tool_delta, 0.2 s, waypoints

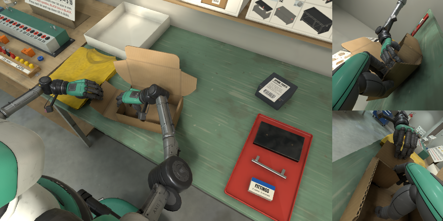R -210 810 554, -24 97 10, -90 -26 35, 68, tips 15 7 124, 21 90 125, 4 90 125, -13 90 121, -27 90 109. L -343 781 604, 70 70 15, -70 64 31, 0, tips 16 -42 124, 21 -54 125, 5 -53 125, -13 -52 122, -27 -51 109. Base. Camera 838, -5 83 56, 100 6 0

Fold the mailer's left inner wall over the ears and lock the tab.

R500497506499500500504t499496500i500501500m500501500r500500500l499504499 L494476492484501506500t506460474i498523488m501511494r501507497l500500500 B500500500
